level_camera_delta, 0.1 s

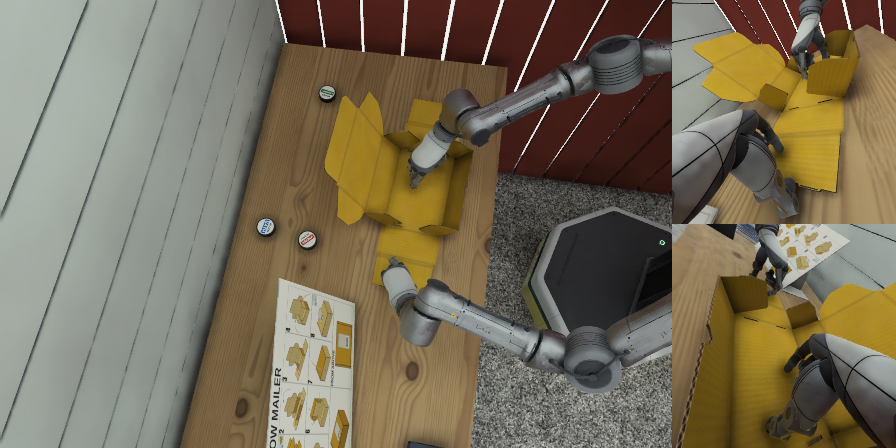R 147 1370 614, -1 100 0, -76 0 -65, 48, tips 11 6 133, 16 94 135, 7 47 80, -11 43 71. L 68 1380 325, 0 98 18, 40 16 -90, 26, tips 15 -21 122, 17 -79 123, 7 -47 80, -11 -43 71. Base. Camera 1388, -7 94 33, 100 7 0

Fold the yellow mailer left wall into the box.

R504515502500499499485t502512500i501490500m500501500r500500500 L500501502500500500496t501497500i500500500m500500500r500500500 B500500500
